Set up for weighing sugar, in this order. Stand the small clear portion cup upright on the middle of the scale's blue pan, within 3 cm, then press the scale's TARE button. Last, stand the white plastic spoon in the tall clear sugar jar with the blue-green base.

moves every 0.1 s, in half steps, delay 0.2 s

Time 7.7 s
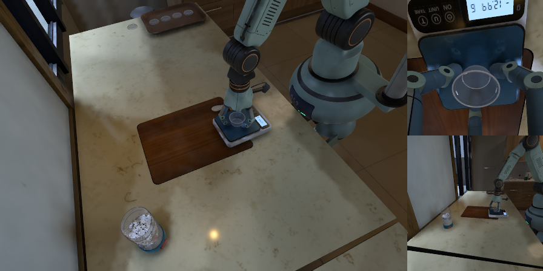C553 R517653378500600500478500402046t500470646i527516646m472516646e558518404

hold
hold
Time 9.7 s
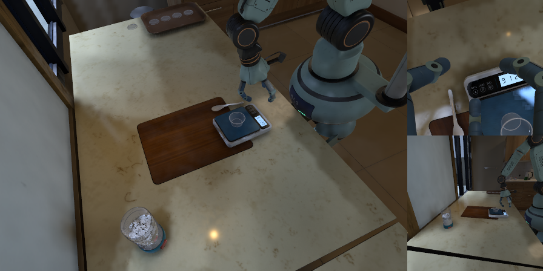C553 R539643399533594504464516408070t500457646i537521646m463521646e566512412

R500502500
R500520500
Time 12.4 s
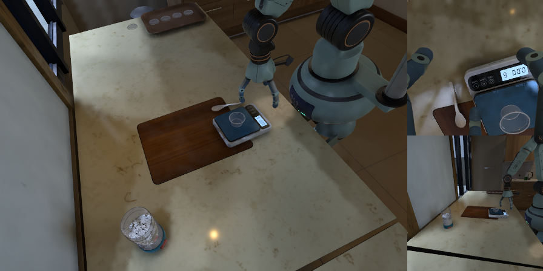C553 R539644399513599502462507408135t500424648i565537648m435537648e575509415

hold
Rt500506500i495497500m505497500
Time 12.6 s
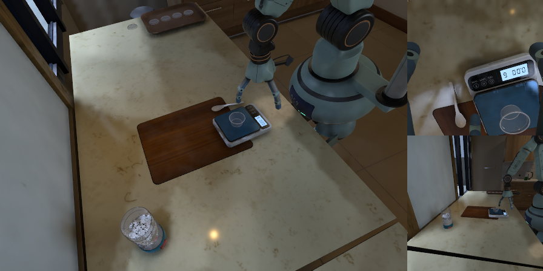C553 R539644399513599502462507408142t500418647i570540647m429541647e575509415

R496498505500496500500t500513500i489494500m510494500
R491498508499490502500t500512500m510494500
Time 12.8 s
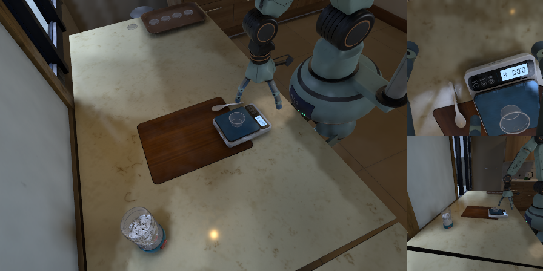C553 R539644399513599502462507408142t500418647i571541647m429541647e575509415

R488498509499486502500t500509499i491495499m509495499
R487498510499484502500t500506500i490494500m509495500
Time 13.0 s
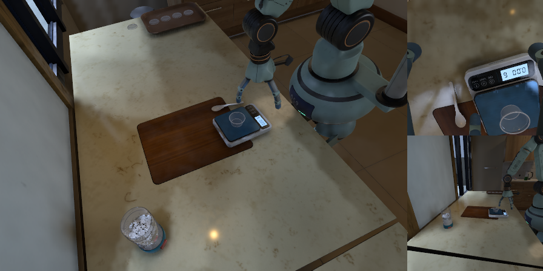C553 R538644399513599502464506407130t500427647i563536647m436537647e575509415

R485496514499482502500t500505500i490494500m509495500
R482498517497480500500t500505500i489494500m510494500
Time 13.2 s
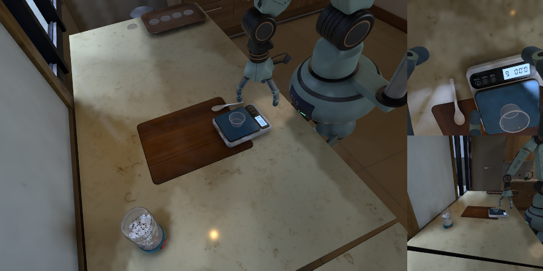C553 R537644400512599502469506405119t500432647i558534647m442534647e575509415

R482500517497478500500t500506500i490494500m510494500
R484502515499478502500t500507500i490494500m510494500
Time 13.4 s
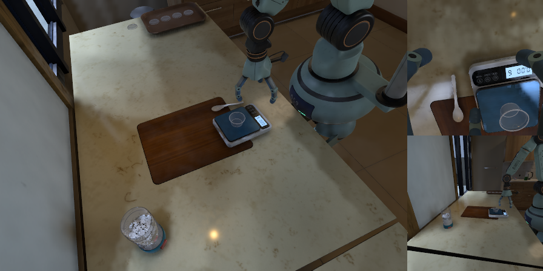C553 R535643402512599502476505403108t500436647i552530647m447530647e575509415

R485504514499478502500t500508500i490494498m510494500
R485506514499478502500t500509500i490494494m510494496
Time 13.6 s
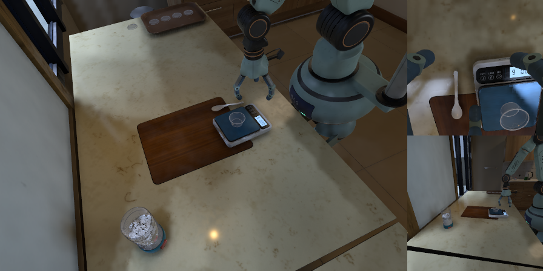C553 R533643404511599502487503401093t500440647i544525647m455526647e574510415

R486510512498478503500t500509500i490494491m510494492
R486512512498478503500t500509500i489494488m511494487
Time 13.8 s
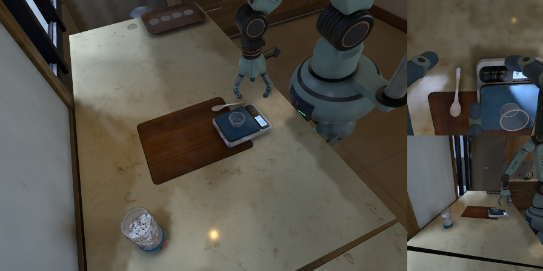C553 R531644405511599502493503400083t500444647i539523646m459523647e572510415

R487514510499478502500t500511495i490494491m510494489
R488516509499478502500t500512492i490495495m510495494
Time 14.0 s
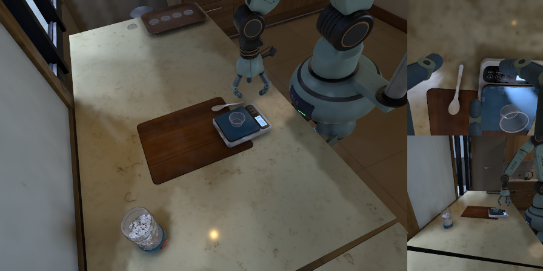C553 R530645407510600502501502400068t500450647i532519640m466519641e571510415

R490518510499478502500t500512489i491495499m509495498
R490518510499478502500t500513490i495497499m510495499
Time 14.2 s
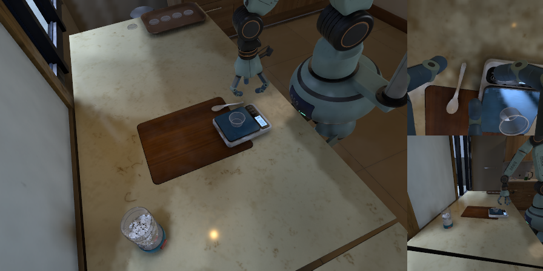C553 R528647408509600502510501401054t500457644i526515633m473516634e569511415

R491520508496480502500t500510494i495497500m505497500
R494520505496480502500t500507497i496498500m504497500
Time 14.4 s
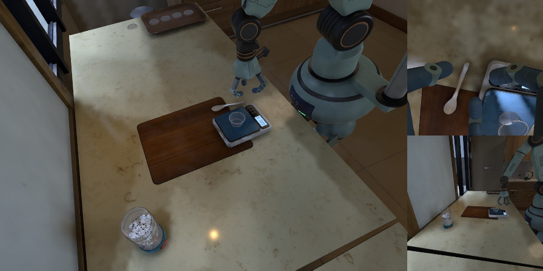C553 R527649409508600502521500402037t500467636i520512633m479512633e566512415

R494518505499484502500t500505499
R496516505500486500500t500504500
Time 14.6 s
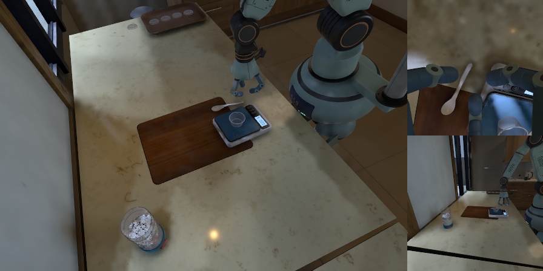C553 R526651410508600501526499403031t500472633i519511633m482511633e564513414

R496512505499488502500t500504500
R498510503499492502500t500503499i498499499m502499499
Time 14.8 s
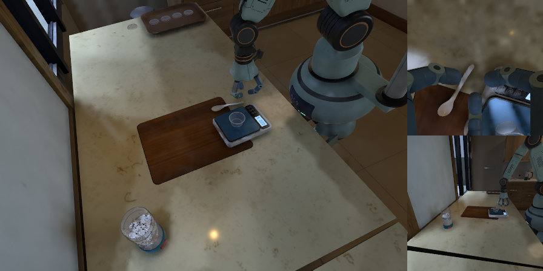C553 R526653410508600501532499405027t500475633i517510633m483509633e562514414

Rt500503499i497498498m503499498
R498502499500498500500t500501499i499499499m501500499
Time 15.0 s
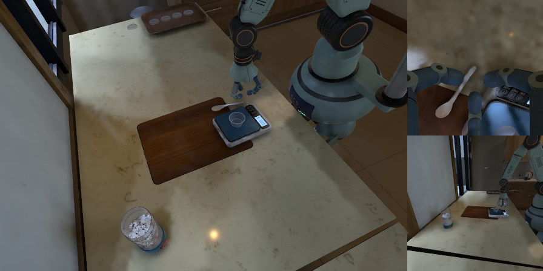C553 R525654411507600501536498407025t500477633i516510633m483509633e561514414

Rt500502500i498499499m502499499
Rt500502501i502501501m498501501
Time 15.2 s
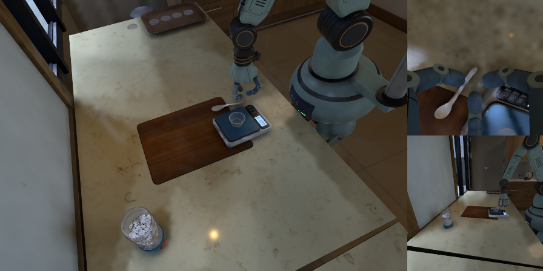C553 R525655411507600501537498407021t500479632i515509632m485509632e561515414

R500502500
R500518497
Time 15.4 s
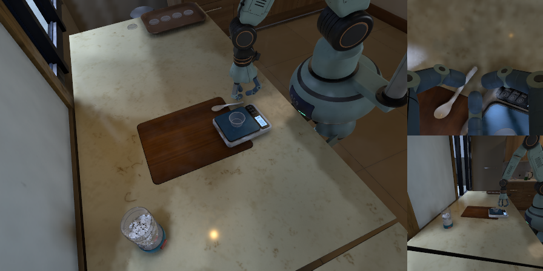C553 R525655411507600501537498407020t500480632i514508632m485508632e560515414

R498536496
R498544496
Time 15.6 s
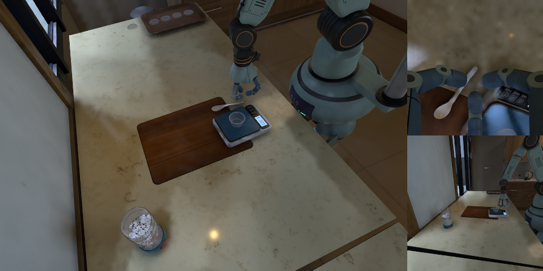C553 R525656410507600501537498407022t500481633i516509632m484509632e559516414

R498540499
R500530500
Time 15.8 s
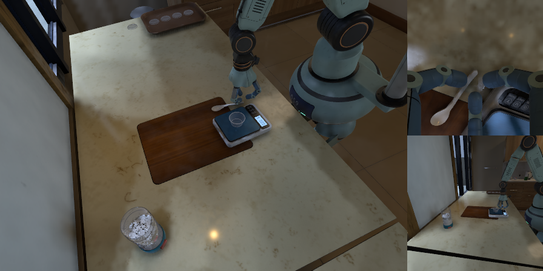C553 R525662410507600501537498407022t500481633i516510632m484509632e554518413

R502522501
R500512500
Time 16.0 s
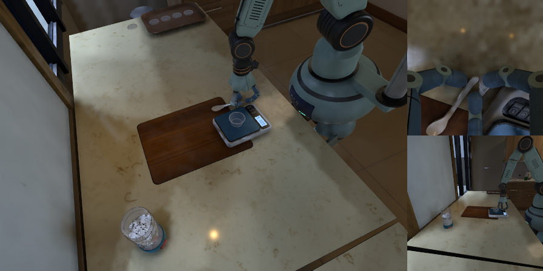C553 R525665410507600501537498407022t500481633i516510632m484510632e550520412

hold
Rt500504500i496498500m503498501
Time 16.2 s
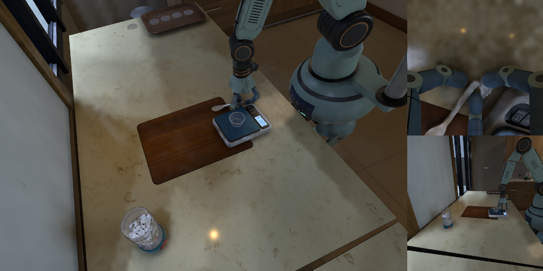C553 R525666410507600501537498407022t500481632i516510632m484510632e550521412

hold
Rt500504501i496497500
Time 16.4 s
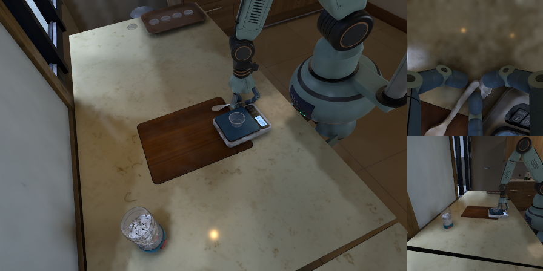C553 R525666410507600501537498407021t500482632i516509633m484510632e550521412

Rt500503501i496497500m503498501
Rt500503501i496497500m503498501
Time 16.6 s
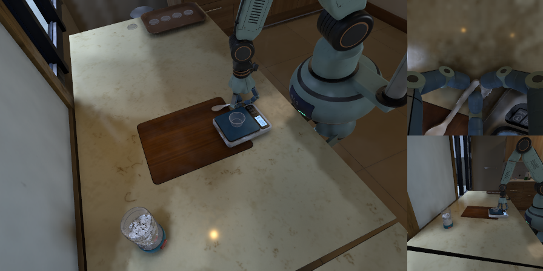C553 R525666410507600501537498407015t500485632i513508633m487508631e550521412

Rt500503501i496498500m503498501
Rt500499501i499500500m503498501
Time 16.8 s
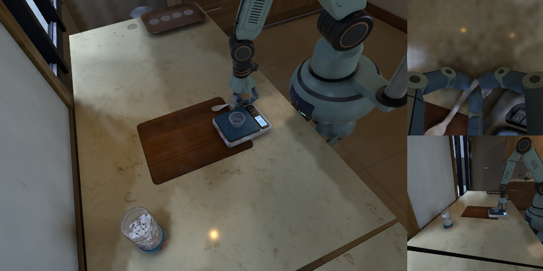C553 R525666410507600501537498407010t500487632i511506633m488507632e550521412

Rm503498501
Rt500499500i499500499m499500500
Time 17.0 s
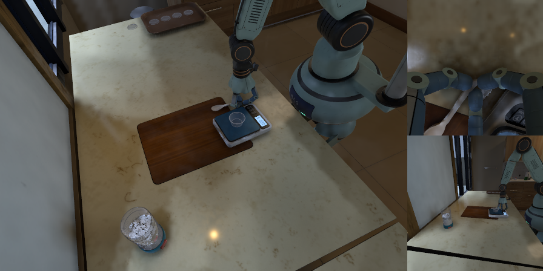C553 R525666410507600501537498407009t500487632i510506633m490507632e550521412

Rt500502499i497498498m501499499
hold
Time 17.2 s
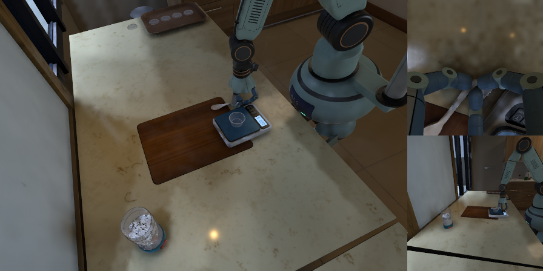C553 R525666410507600501537498407008t500487632i510506633m490506632e550521412

hold
R502494501
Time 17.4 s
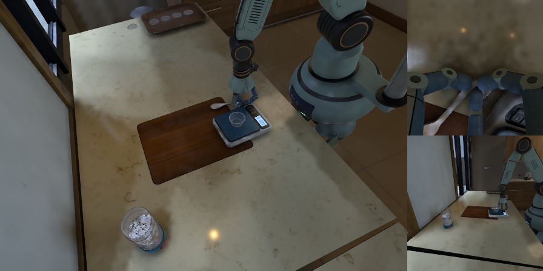C553 R525666410507600501537498407008t500487631i509506632m490506631e549521412

R502482501
R503468500
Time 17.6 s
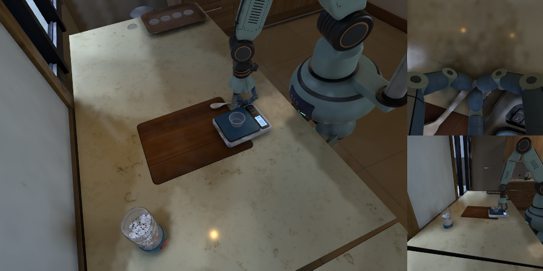C553 R525665410507600501537498407007t500488632i509505632m490507632e550521412

R501460498m501498499
R500458500i500498500
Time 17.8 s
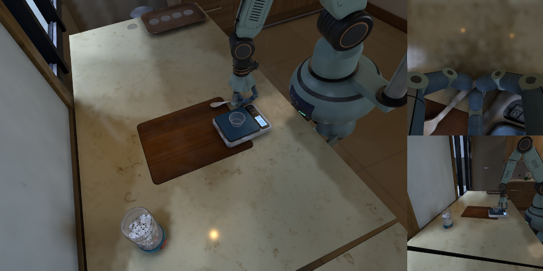C553 R525661410507600501537498407007t500488632i508505632m490507632e553519413

R500464500
R500482500
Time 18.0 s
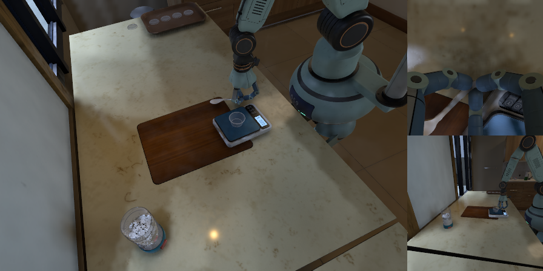C553 R525657410507600501537498407007t500488632i508505632m490506632e558516413

R500494500
hold
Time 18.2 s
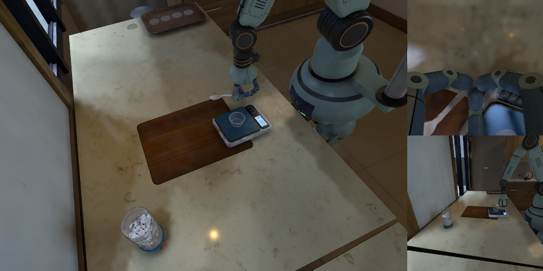C553 R525655410507600501537498407007t500488632i509505632m490506632e560515414

hold
R492486487495506496500
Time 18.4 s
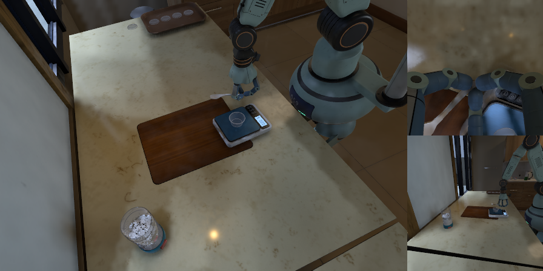C553 R525655410507600501537498407007t500488632i509505632m490506632e560515414

R481468471490512493500
R472450457483516490500
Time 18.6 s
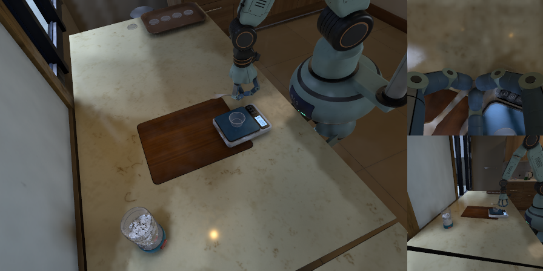C553 R524654409508600500535497407007t500487632i509504632m490506632e561515414

R466438445478520486500
R462434440476522485500
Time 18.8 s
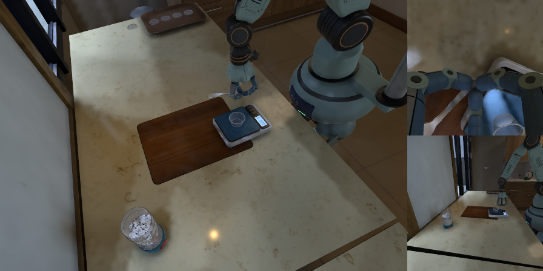C553 R521647402513599491527488405007t500488632i509504632m490506632e562514414

R462432440475524484500
R462430440475524484500
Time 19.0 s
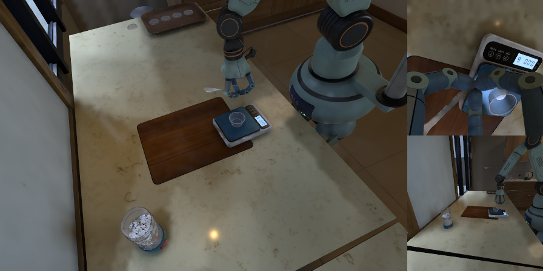C553 R518641397516597484520481404007t500488632i509504632m490506632e563513415

R462430440475524484500
R464432438475524484500
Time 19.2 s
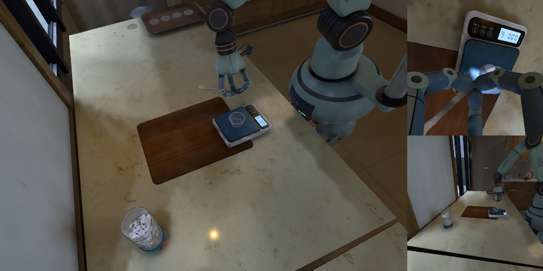C553 R514633390520594474510471405007t500488632i509504632m490506632e563513415

R462434440475524484500
R461436439475524484500t500502499i499501500m502497498
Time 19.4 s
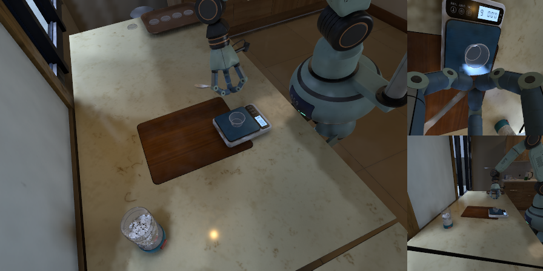C553 R510626383523590464500463407007t500488632i509504632m490506632e562514415

R462440440475524484500
R463442435475524484500
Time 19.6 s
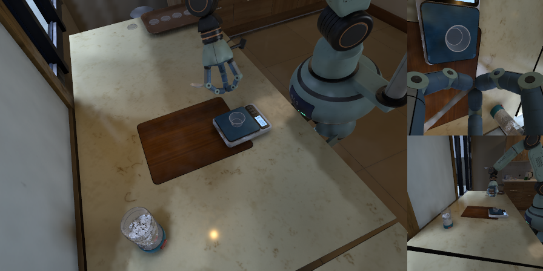C553 R506618376524585454489455411007t500488632i509504632m490506632e561514415

R463448435475524484500
R460450433475524484500
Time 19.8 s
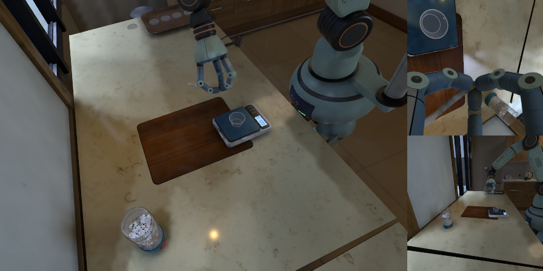C553 R502612369525579444478449417006t500488632i508505632m489506632e559515414

R460454433475524484500
R461458431475524484500
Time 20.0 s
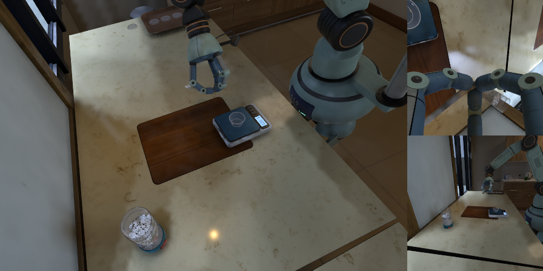C553 R497606361524572435467443424006t500488632i508505632m489506632e557517414

R460462430476524485500
R460466430476524485500
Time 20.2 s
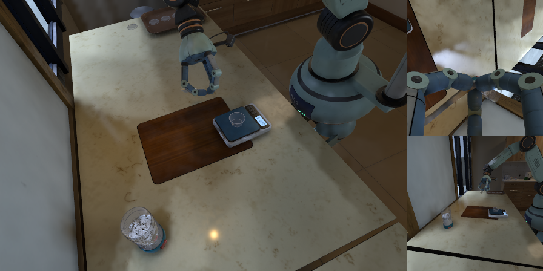C553 R493601353522565427457439433006t500488632i508505632m489506632e554518413

R458470429475526484500
R458474426475526484500
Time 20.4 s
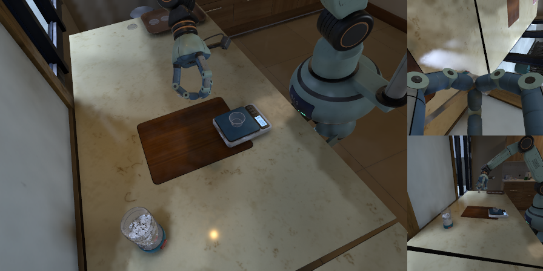C553 R488597345519557420448437443006t500488632i508505632m489506632e552520411

R458478426475524487500
R457482423475524487500
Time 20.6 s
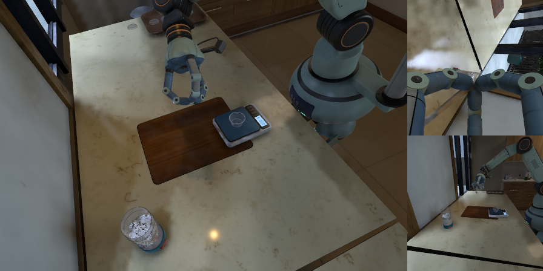C553 R483593337514548414439436454006t500488632i508505632m489506632e549522410

R457486423475526484500
R456490422475526484500
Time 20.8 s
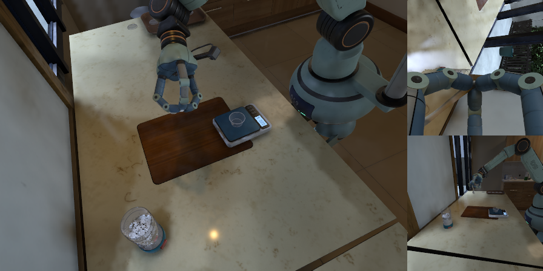C553 R479591329509540409432436465006t500488632i508505632m489506632e546524407

R454494421476526485500
R455498419476526485500
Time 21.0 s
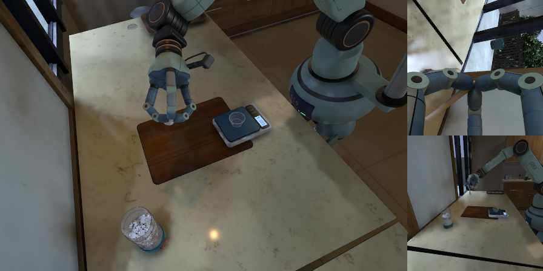C553 R473589320502530405425438478006t500488632i508505632m489506632e544527404

R455502417476526485500
R453506415476526485500
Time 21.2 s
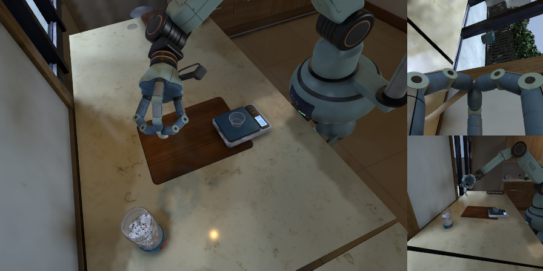C553 R468588311495522403420441491006t500488632i508505632m489506632e541530401

R453508413475526484500
R455510417478524483500i499499499m503499498
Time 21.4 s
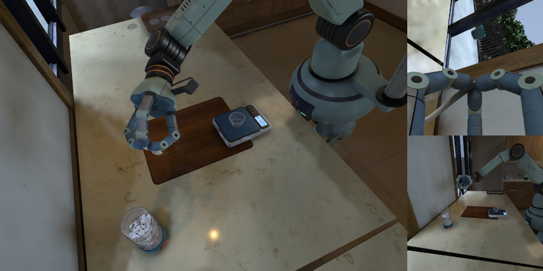C553 R463588301487514402416445503006t500488632i508505632m489506632e538535396

R458512422481522486500
R467510441483518490500
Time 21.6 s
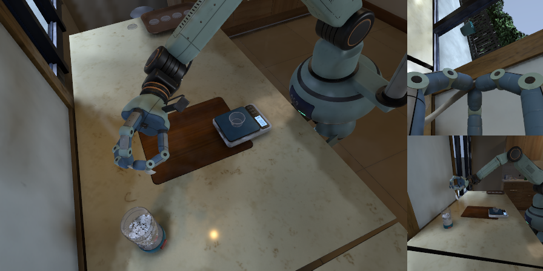C553 R458589292480507402414452515006t500488632i508505632m489506632e535540391

R478508459488514493500
R490506480495508496500
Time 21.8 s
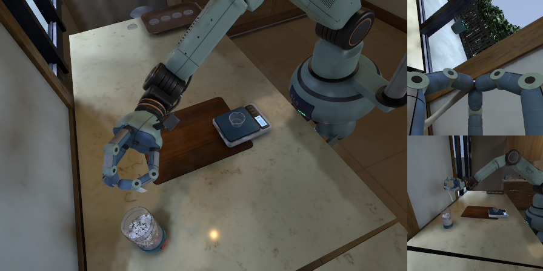C553 R454589285473501404413457524006t500488632i508504632m490506632e534545387

hold
R500502500500502500500
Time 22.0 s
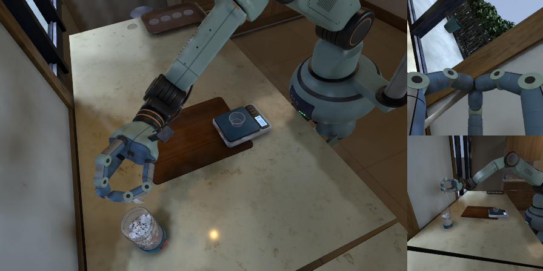C553 R452590282470499404413459527006t500488632i508504632m490506631e533546385

hold
hold
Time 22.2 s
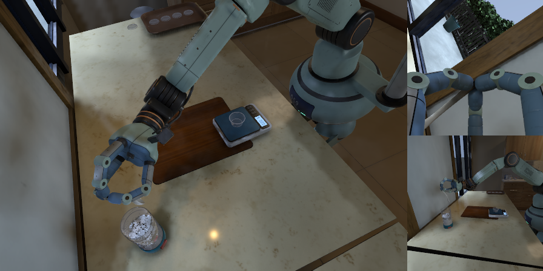C553 R452590282470499405413459528006t500488632i508504632m490506631e533546385

R498506499495500504500
R496514499487500508500
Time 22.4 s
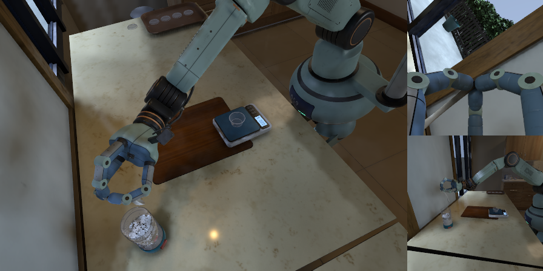C553 R452590282470499405413459528005t500488632i508504632m490506631e533546385

R493526500480500513500
R493536500476500515500
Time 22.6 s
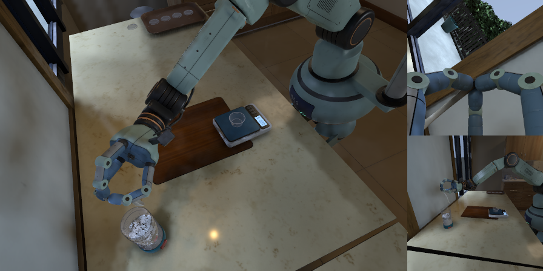C553 R452591282470494405414458530005t500488632i508504632m490506631e532549384

R494550501480500513500
R496562502490500507500
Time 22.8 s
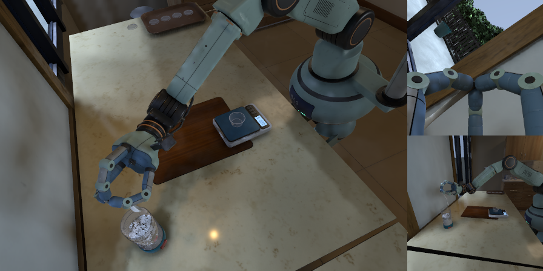C553 R451594282470485406417456533005t500488632i508504632m490506631e529555382

R497562500502500501500
R498556499515500496500
